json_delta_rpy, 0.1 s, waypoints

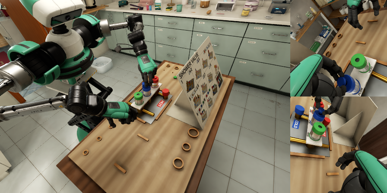R 499 -267 142, 0 0 -100, 72 70 0, 61, tips 15 9 125, 24 84 125, 6 85 125, -10 40 66, -22 39 60. L 518 -29 164, 0 -1 -100, -70 71 -1, 17, tips 15 -29 124, 23 -61 125, 6 -61 125, -10 -42 56, -22 -42 51. Base. Camera 738 -545 604, -30 66 -69, 94 34 -8

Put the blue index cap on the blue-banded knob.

{"right": {"position": {"x": -0.2, "y": -0.1, "z": 0.3}, "rotation": {"roll": 0.1, "pitch": -0.5, "yaw": 0.6}, "thumb": {"thumb_x": 0.1, "thumb_y": 0.1, "thumb_z": -0.8}, "index": {"index_x": 0.0, "index_y": -0.2, "index_z": 0.0}, "middle": {"middle_x": 0.0, "middle_y": 0.2, "middle_z": 0.0}, "ring": {"ring_x": -0.1, "ring_y": -0.1, "ring_z": 0.0}, "little": {"little_x": 0.3, "little_y": 0.0, "little_z": 0.0}}, "left": {"position": {"x": -0.6, "y": -0.5, "z": -10.8}, "grip": 0.02, "thumb": {"thumb_x": 1.0, "thumb_y": -10.6, "thumb_z": -2.5}, "index": {"index_x": -0.9, "index_y": 5.1, "index_z": -1.8}, "middle": {"middle_x": -0.3, "middle_y": 3.5, "middle_z": -1.9}, "ring": {"ring_x": 0.4, "ring_y": 1.3, "ring_z": 1.6}, "little": {"little_x": 0.4, "little_y": 0.0, "little_z": -0.1}}, "base": {"forward": -0.1, "left": 0.0, "turn_left": 0.0}}
